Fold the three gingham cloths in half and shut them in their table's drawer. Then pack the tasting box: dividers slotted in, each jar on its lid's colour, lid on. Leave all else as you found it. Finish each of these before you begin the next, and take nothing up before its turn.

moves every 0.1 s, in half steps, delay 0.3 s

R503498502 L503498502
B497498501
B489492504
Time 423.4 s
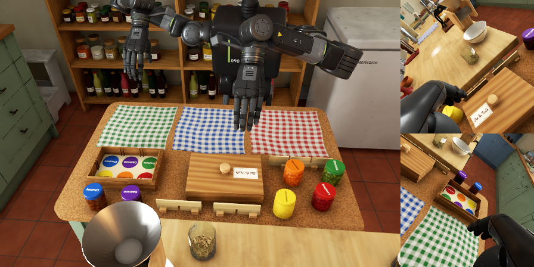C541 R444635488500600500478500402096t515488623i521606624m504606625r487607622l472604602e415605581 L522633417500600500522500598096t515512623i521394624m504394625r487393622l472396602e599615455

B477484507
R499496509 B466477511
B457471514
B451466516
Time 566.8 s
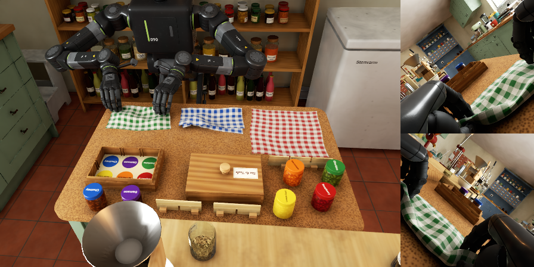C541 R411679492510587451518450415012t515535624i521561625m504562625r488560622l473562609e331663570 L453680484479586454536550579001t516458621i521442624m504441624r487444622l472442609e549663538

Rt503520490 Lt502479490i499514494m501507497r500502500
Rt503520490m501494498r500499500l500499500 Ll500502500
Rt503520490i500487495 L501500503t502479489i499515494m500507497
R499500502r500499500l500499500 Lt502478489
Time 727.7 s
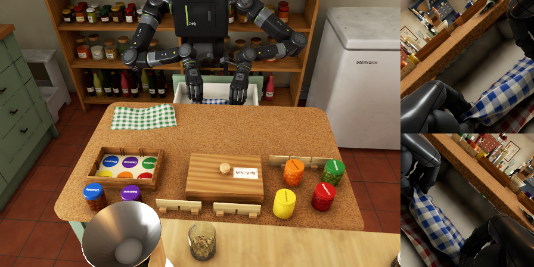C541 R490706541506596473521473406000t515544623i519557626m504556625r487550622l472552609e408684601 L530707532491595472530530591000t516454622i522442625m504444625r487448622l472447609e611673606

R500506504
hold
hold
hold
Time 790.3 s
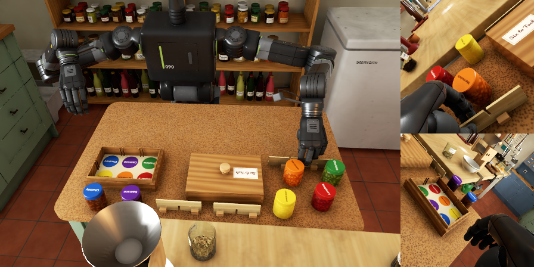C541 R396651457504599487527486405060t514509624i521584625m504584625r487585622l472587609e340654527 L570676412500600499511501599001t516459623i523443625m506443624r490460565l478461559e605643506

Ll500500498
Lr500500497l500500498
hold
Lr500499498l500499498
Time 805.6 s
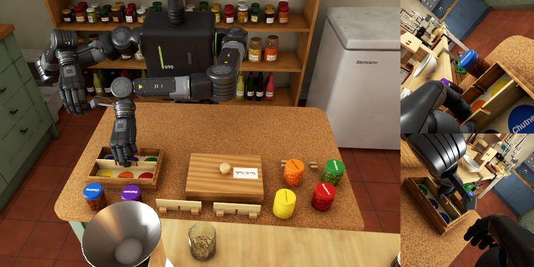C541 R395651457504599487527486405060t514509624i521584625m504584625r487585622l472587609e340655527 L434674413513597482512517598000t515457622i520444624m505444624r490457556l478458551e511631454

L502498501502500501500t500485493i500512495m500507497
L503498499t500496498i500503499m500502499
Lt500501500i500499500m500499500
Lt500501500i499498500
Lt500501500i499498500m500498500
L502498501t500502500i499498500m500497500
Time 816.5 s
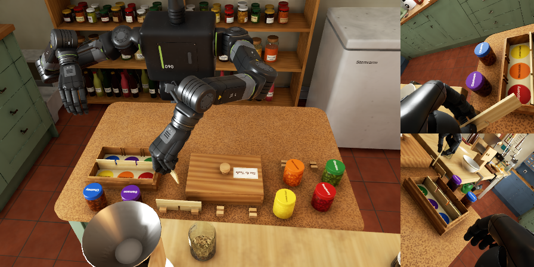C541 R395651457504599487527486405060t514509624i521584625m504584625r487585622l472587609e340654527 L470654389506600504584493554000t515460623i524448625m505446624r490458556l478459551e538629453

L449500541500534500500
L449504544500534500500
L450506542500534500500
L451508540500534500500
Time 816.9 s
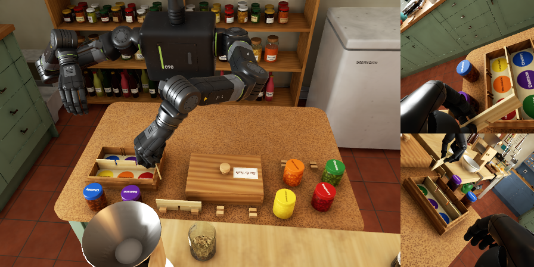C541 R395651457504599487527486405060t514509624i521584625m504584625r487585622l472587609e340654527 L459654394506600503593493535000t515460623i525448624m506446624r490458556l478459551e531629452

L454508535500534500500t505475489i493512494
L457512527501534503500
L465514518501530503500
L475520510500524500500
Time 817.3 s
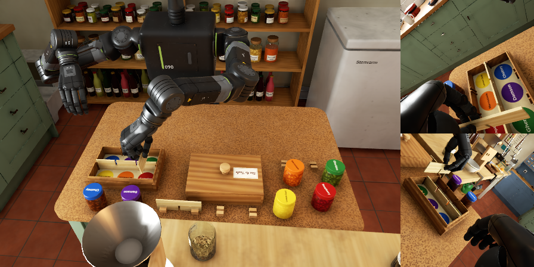C541 R395651457504599487527486405060t514509624i521584625m504584625r487585622l472587609e340654527 L449656402507600501599493514000t514461623i527451623m508445624r490457556l478459551e523630452

L487518506500514500500t505475488i492513493
L496510502500506500500
hold
hold
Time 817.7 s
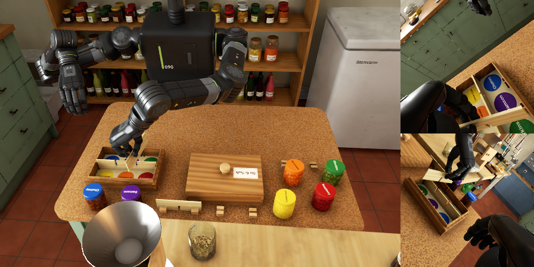C541 R395651457504599487527486405060t514509624i521584625m504584625r487585622l472587609e340654527 L442659405507600500600493494000t515461623i527451624m508445624r490457556l478459551e515631453

Lt506475488i492514493m497513493
hold
L502498504499498502500
L503500502499496502500
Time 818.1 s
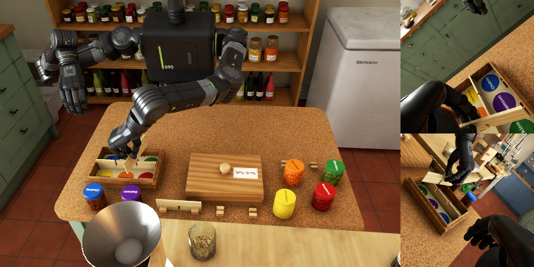C541 R395651457504599487527486405060t514509624i521584625m504584625r487585622l472587609e340654527 L441660405507600500599493491000t515461623i527451624m508445624r490457556l478459551e513631453

L503502502498492503500
L503502502498488503500
L503502502498486503500
L503500502499486506500e525506497
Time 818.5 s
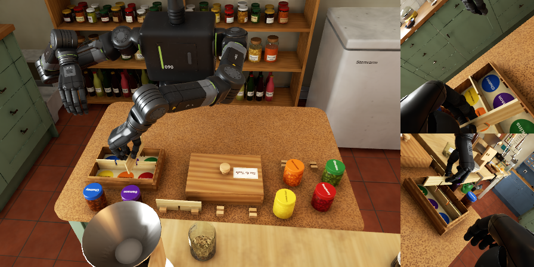C541 R395651457504599487527486405060t514509624i521584625m504584625r487585622l472587609e340654527 L441661406506600499599494492000t514461623i524449625m505446624r490457556l478459551e514632453

L502502504499486506500
L502502504499486506500t507475488
L502502504499486506500
L503502502499486506500
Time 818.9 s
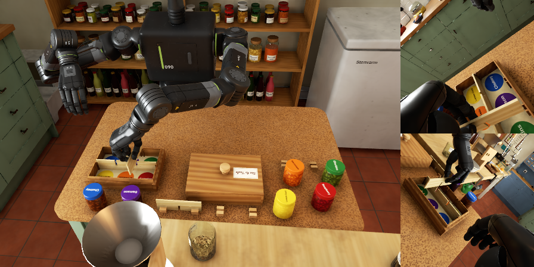C541 R395651457504599487527486405060t514509624i521584625m504584625r487585622l472587609e340654527 L441661405504600499600496500000t514461623i524449625m505446624r490457556l478459551e519634452

L503502502498486503500
L503502502498488503500
L503500502498490503500
L503500502500492504500
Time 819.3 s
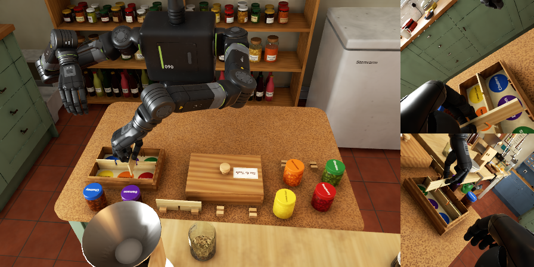C541 R395651457504599487527486405060t514509624i521584625m504584625r487585622l472587609e340654527 L441662406500600498600500509000t515461623i524449625m505446624r490457556l478459551e524636452

hold
Li495517491m500513493
hold
hold
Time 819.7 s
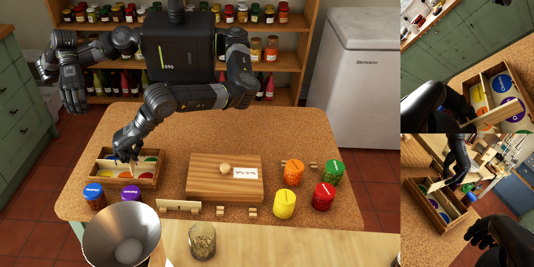C541 R395651457504599487527486405060t514509624i521584625m504584625r487585622l472587609e340654527 L441663406498600497599502516000t515461623i524449625m505446624r490457556l478459551e526637452

Li497516492m504512493
L502498501500502500500
L502498501502506501500i496517491
L502498501503508502500t504472487i492519489
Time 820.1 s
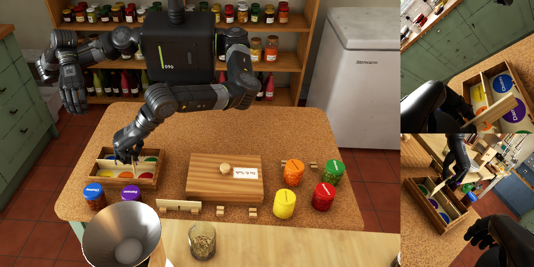C541 R395651457504599487527486405060t514509624i521584625m504584625r487585622l472587609e340654527 L441663406498600497598502517000t514461623i522448625m502449623r490457556l478459551e527637452

L503498502504510500500
L503498502504510500500i496517491m503509494
L502496501503510502500t503472487i497516492
L502496501503510502500
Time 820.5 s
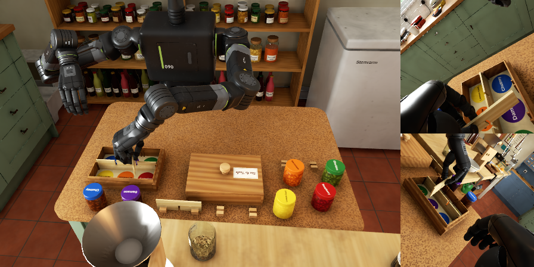C541 R395651457504599487527486405060t514509624i521584625m504584625r487585622l472587609e340654527 L441663406498600498599503514000t517462624i523449624m502450622r490457556l478459551e526638452

L502498501503510502500t502472487m502507496
L503496502504510500500i494517491
L503496502504508500500
Lt501472487i494517490m500505497
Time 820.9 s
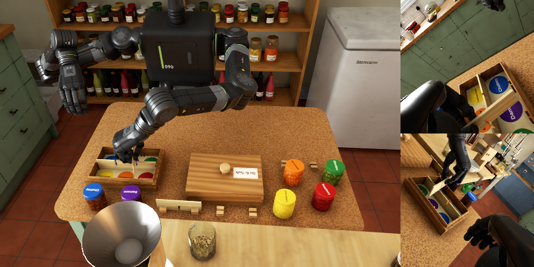C541 R395651457504599487527486405060t514509624i521584625m504584625r487585622l472587609e340654527 L441663406497600501600503508000t517463624i525449624m504450622r490457556l478459551e524638452

L502498501500502500500
L502498501500502500500i496516491
Li497514493
L502498504
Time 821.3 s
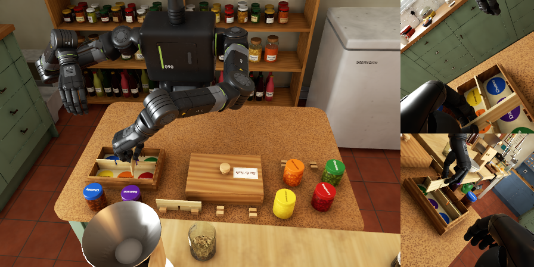C541 R395651457504599487527486405060t514509624i521584625m504584625r487585622l472587609e340654527 L441663406497600504600503503000t517462624i523450624m507449623r490457556l478459551e521637452

hold
Li492516491m498510495
hold
Lt506473488i493515492
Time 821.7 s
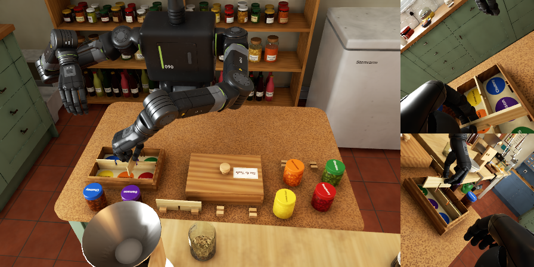C541 R395651457504599487527486405060t514509624i521584625m504584625r487585622l472587609e340654527 L441663406497600504600503502000t514462623i527452623m508446624r490457556l478459551e521637452

L502498501499498502500i496513493
L502498501497494501500
L503496502497492498500
L502496504497492498500t508473487m499511494
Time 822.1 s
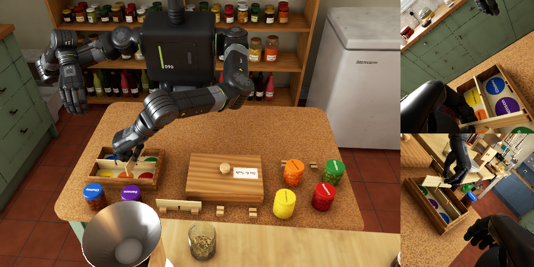C541 R395651457504599487527486405060t514509624i521584625m504584625r487585622l472587609e340654527 L441663406497600504600503502000t512461623i523451623m507445624r490457556l478459551e521637452

L501496503496492500500
L501498503496492500500
L501496503497492498500
L502496501497492498500
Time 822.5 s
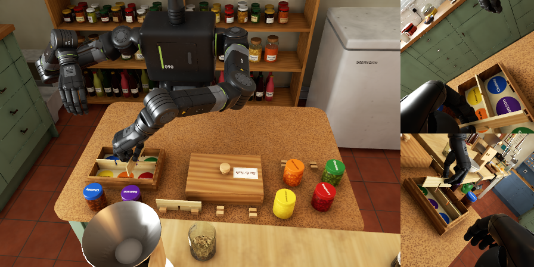C541 R395651457504599487527486405060t514509624i521584625m504584625r487585622l472587609e340654527 L441663406497600502600503506000t513461623i524451623m507445624r490457556l478459551e523637452

L502496501496492500500
L503498502496492500500t509473487m497510495
L502498504496492500500
L501496503498492499500
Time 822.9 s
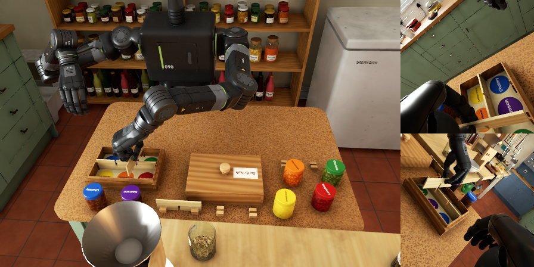C541 R395651457504599487527486405060t514509624i521584625m504584625r487585622l472587609e340654527 L441663406498600500599502511000t513461623i524451624m508446624r490457556l478459551e524637452

L501496503498494499500i495514492m499512494
L502496501498496499500
hold
hold
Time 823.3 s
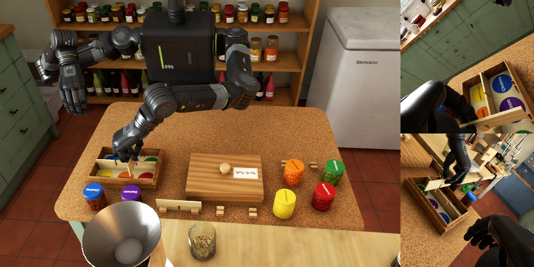C541 R395651457504599487527486405060t514509624i521584625m504584625r487585622l472587609e340654527 L441663406499600497599502516000t514461623i524450624m506446624r490457556l478459551e526637452

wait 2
L503498502502502501500
L503498502503504502500t509472486m498511494
L503500502505504503500
L502500501505502503500
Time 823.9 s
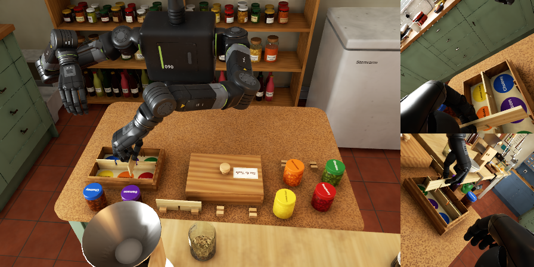C541 R395651457504599487527486405060t514509624i521584625m504584625r487585622l472587609e340654527 L441662405499600496598501518000t514461623i525451624m508446624r490457556l478459551e526637452

L502500501503502502500
hold
L502500501
hold
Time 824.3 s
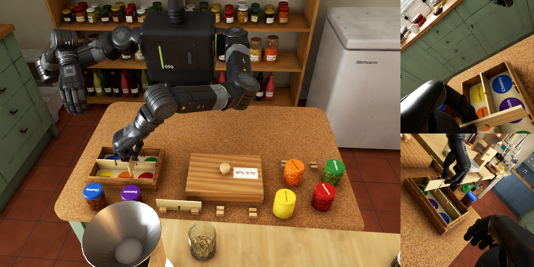C541 R395651457504599487527486405060t514509624i521584625m504584625r487585622l472587609e340654527 L441663405498600499599502516000t515461623i525450624m509446624r490457556l478459551e525638452

L503502502t510473486
hold
L503502502
hold
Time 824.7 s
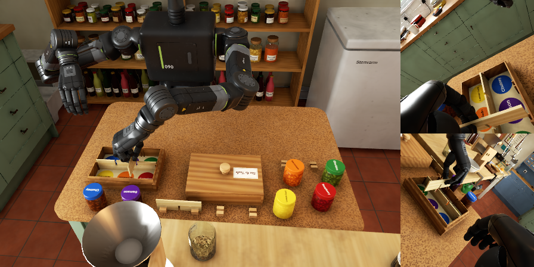C541 R395651457504599487527486405060t514509624i521584625m504584625r487585622l472587609e340654527 L441663405497600500599502516000t515461623i525450624m509446624r490457556l478459551e525638452

L502502501
hold
hold
hold
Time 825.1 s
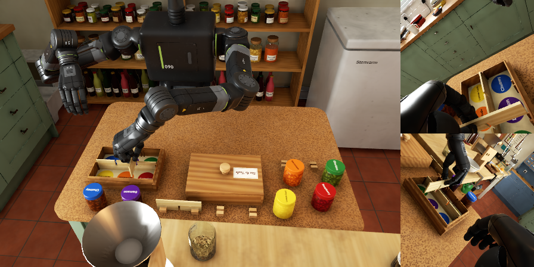C541 R395651457504599487527486405060t514509624i521584625m504584625r487585622l472587609e340654527 L441664405498600500599502516000t516461623i525450624m509446623r490457556l478459551e525638452

L503498502500502500500
L502498501502508501500
L502500501502514501500
L501502503502512501500
L503504502
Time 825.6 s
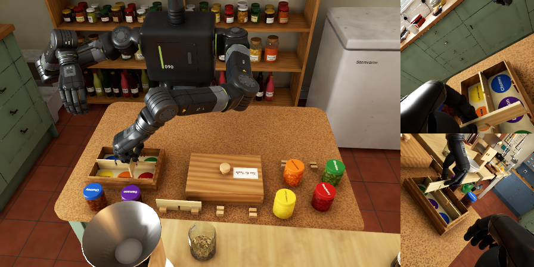C541 R395651457504599487527486405060t514509624i521584625m504584625r487585622l472587609e340654527 L441664405498600500599502515000t516461623i525450624m509446623r490457556l478459551e525639452

L503506502e503498499
L503506502
hold
hold
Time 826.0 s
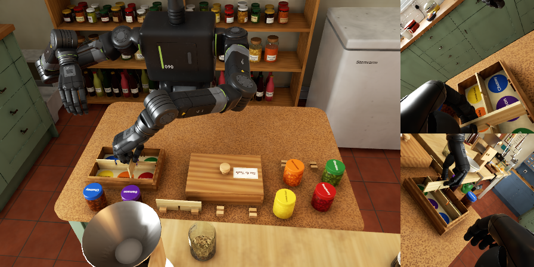C541 R395651457504599487527486405060t514509624i521584625m504584625r487585622l472587609e340654527 L441665405497600501600503509000t516461623i525450624m509446623r490457556l478459551e523639452

L502498501
Lt510473486m496512493
hold
L503500502
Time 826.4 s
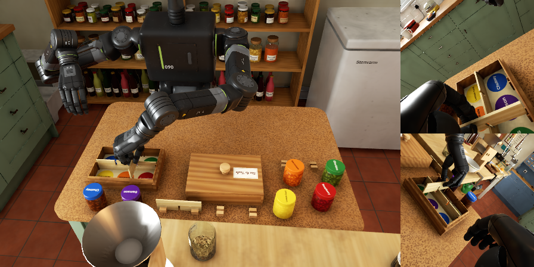C541 R395651457504599487527486405060t514509624i521584625m504584625r487585622l472587609e340654527 L441666405497600501600503509000t516461623i525450624m509446623r490457556l478459551e524639452

L503502502i495515493m500513492
L502504501
L502506501t510472486i497513494m503514492
L502508501i502508496m504515491
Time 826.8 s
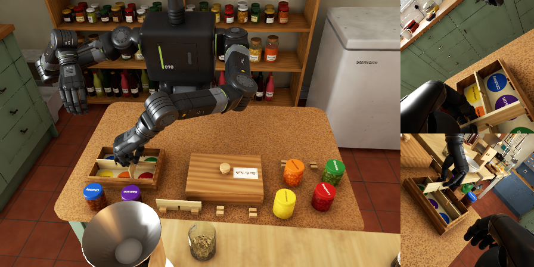C541 R395651457504599487527486405060t514509624i521584625m504584625r487585622l472587609e340654527 L441666405497600501600503508000t516461623i525450624m503446623r490457556l478459551e524639452

L503508502
L503506502t507472486i498512494m502514492
L501506503t506473487m500513493
L501506503
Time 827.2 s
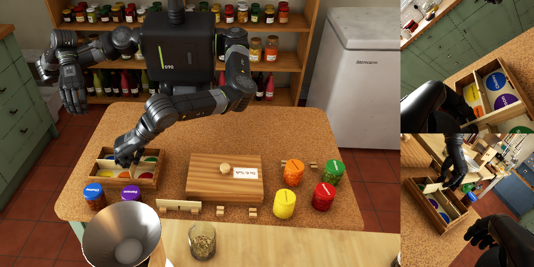C541 R395651457504599487527486405060t514509624i521584625m504584625r487585622l472587609e340654527 L441668405497600501600503508000t518462623i522449624m504446623r490457556l478459551e524640452

L501508503t504473487i496514493m497510495
L502506504
L502510504i494515492
L502498501i491516492m497511494
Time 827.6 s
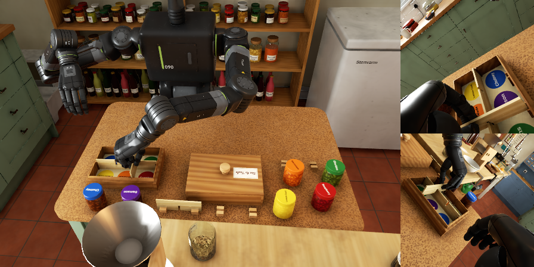C541 R395651457504599487527486405060t514509624i521584625m504584625r487585622l472587609e340654527 L441669405497600501600503508000t519461623i525449624m509446623r490457556l478459551e524641452

L502496501i493515493
L502496501i497513494
Li495514493m499512493
Lt504473487i493515492
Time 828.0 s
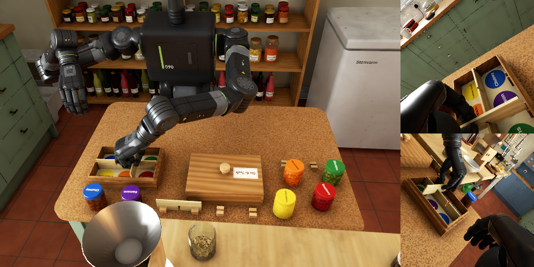C541 R395651457504599487527486405060t514509624i521584625m504584625r487585622l472587609e340654527 L441669405497600501600503509000t518461623i524449624m507446624r490457556l478459551e524641452

hold
Li494515492m496510494
L502498504497500501500
L504498505494500501500
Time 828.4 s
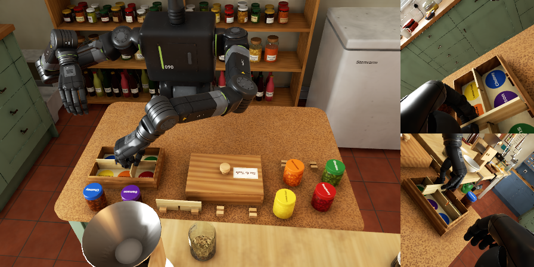C541 R395651457504599487527486405060t514509624i521584625m504584625r487585622l472587609e340654527 L441669405497600501600503509000t519462623i526450624m509447623r490457556l478459551e524641452

L505496503491500504500t505473487i498512494m499513492
L504496505489500503500i500511495
L502496504489500503500t505473487m502515491
L501496506489500503500m504516490
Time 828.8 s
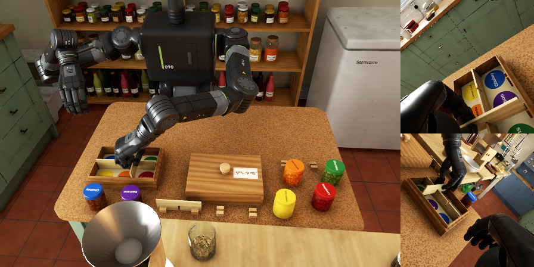C541 R395651457504599487527486405060t514509624i521584625m504584625r487585622l472587609e340654527 L441669406497600499600503508000t516461623i521449624m504446624r490457556l478459551e525641452

L501496506492500502500i497513494
L502500504t504473488m501514492
L503502502t503473487m500512493
L502504501m498510494
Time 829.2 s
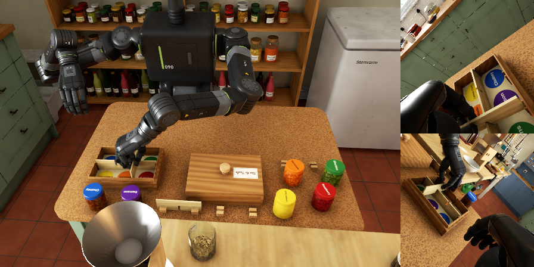C541 R395651457504599487527486405060t514509624i521584625m504584625r487585622l472587609e340654527 L441669406495600493600505508000t517461623i523449624m504446623r490457556l478459551e528642452

L502504501i498512494m497508496
L502504501m498510495
Lm499512493
hold
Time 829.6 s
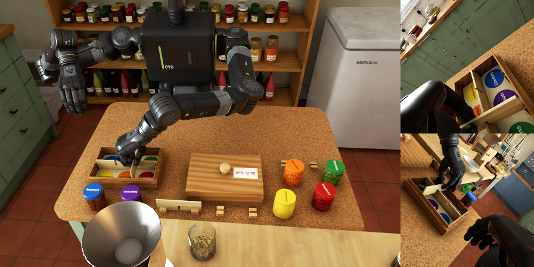C541 R395651457504599487527486405060t514509624i521584625m504584625r487585622l472587609e340654527 L441669406495599491600506507000t516461623i522449624m506446623r490457556l478459551e529643452

hold
hold
L502500504497500501500
L502498504
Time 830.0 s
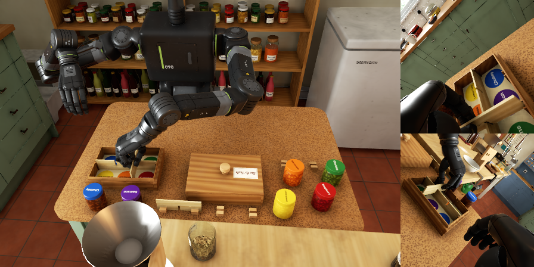C541 R395651457504599487527486405060t514509624i521584625m504584625r487585622l472587609e340654527 L441669406495599491600506507000t516461623i522449624m506446623r490457556l478459551e529643452

L502498504494500501500
L502498504494500501500t503474488
L502498504492502502500
hold
hold
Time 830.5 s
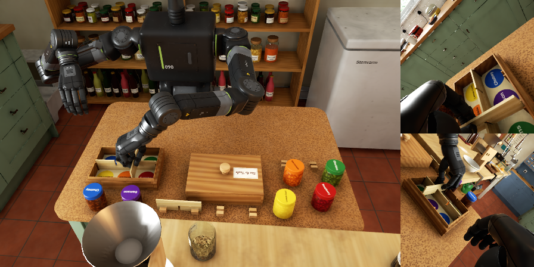C541 R395651457504599487527486405060t514509624i521584625m504584625r487585622l472587609e340654527 L441669406494599490600506507000t516461623i522449624m506446623r490457556l478459551e530643452

hold
L502498501
L502494501
L503494499
L503494499
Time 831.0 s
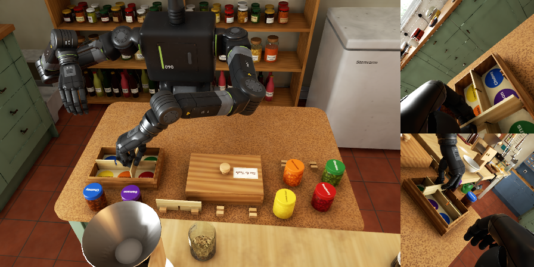C541 R395651457504599487527486405060t514509624i521584625m504584625r487585622l472587609e340654527 L441669406494599486600507506000t515461623i522449624m506446623r490457556l478459551e531643452

hold
L503496499
L503498499
L503500499
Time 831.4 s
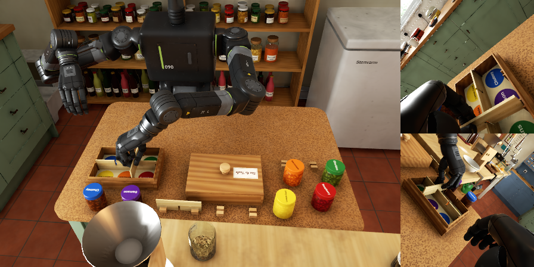C541 R395651457504599487527486405060t514509624i521584625m504584625r487585622l472587609e340654527 L441669406494599486600507506000t515461623i522448624m506446623r490457556l478459551e531643452

L502502501
L502504501
L502504501
L502504501
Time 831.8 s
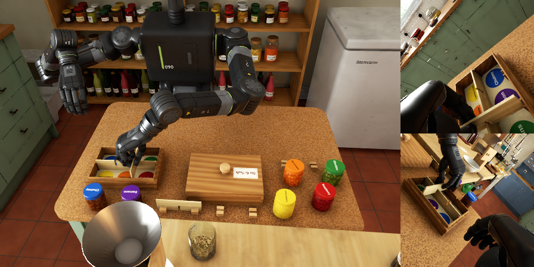C541 R395651457504599487527486405060t514509624i521584625m504584625r487585622l472587609e340654527 L441669406494599486600507506000t516461623i522448624m506446623r490457556l478459551e531643452

L502502501t502474488i498512495m499512494
hold
hold
hold
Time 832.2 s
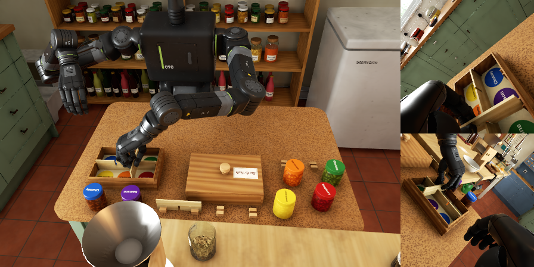C541 R395651457504599487527486405060t514509624i521584625m504584625r487585622l472587609e340654527 L441670406494599486600507506000t515461623i522448624m506446623r490457556l478459551e531644452

L502500501
L502504501
L503506502
L503506502
L502506501
L502506501
